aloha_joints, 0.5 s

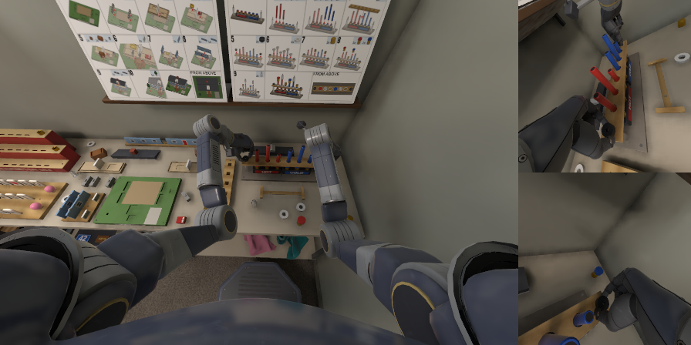R joints 1 32 -10 77 -28 -91 59, 576 -253 111, 0 0 -100, 57 -82 0, 11, tips 17 30 124, 15 65 125, 6 45 62, -10 43 56, -22 42 51. L joints -25 41 36 69 10 -88 -65, 576 77 112, 0 0 -100, -53 85 0, 11, tips 17 -29 124, 15 -65 126, 7 -46 62, -10 -43 55, -22 -42 50. Torso joints 651. Base. Camera 105 1 700, 56 2 -83, 3 -100 0
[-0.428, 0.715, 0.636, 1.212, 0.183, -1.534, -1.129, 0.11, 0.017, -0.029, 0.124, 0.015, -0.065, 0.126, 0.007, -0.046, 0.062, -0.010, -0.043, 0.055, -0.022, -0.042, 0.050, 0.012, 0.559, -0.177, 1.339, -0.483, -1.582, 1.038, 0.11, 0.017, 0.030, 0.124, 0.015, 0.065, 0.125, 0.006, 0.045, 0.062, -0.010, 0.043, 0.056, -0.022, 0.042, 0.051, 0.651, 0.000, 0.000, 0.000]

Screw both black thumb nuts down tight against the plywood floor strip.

[-0.422, 0.719, 0.633, 1.207, 0.187, -1.547, -1.146, 0.10, 0.017, -0.028, 0.124, 0.015, -0.065, 0.126, 0.007, -0.046, 0.062, -0.011, -0.044, 0.055, -0.022, -0.042, 0.051, -0.009, 0.585, -0.169, 1.299, -0.506, -1.618, 1.113, 0.09, 0.016, 0.029, 0.124, 0.015, 0.065, 0.125, 0.006, 0.045, 0.063, -0.011, 0.043, 0.055, -0.021, 0.041, 0.051, 0.651, 0.000, 0.000, 0.000]
